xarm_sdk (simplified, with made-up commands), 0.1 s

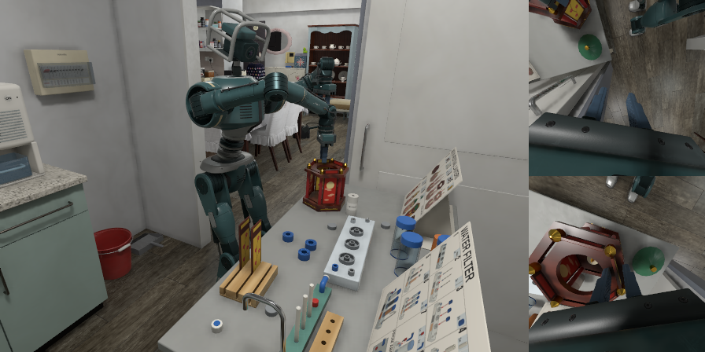R 415 127 1002, 0 0 -100, -65 76 0, 22. L 290 340 1183, 0 0 -100, -94 34 0, 36. Base. Camera 982 -1076 1436, -55 75 -37, 80 60 1
right.set_servo_cartesian([415.5, 126.6, 1002.4, -179.8, 0.2, -139.4])
right.set_gripper_position(169)
left.set_servo_cartesian([289.9, 340.1, 1182.7, -179.9, 0.0, -110.0])
left.set_gripper_position(276)
base.move(0.0, 0.0, 0.0)

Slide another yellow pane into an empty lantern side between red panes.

right.set_servo_cartesian([416.8, 121.8, 1027.4, -179.8, 0.2, -140.9])
left.set_servo_cartesian([289.8, 340.1, 1182.8, -179.9, 0.1, -110.0])
base.move(0.1, -0.2, 0.0)
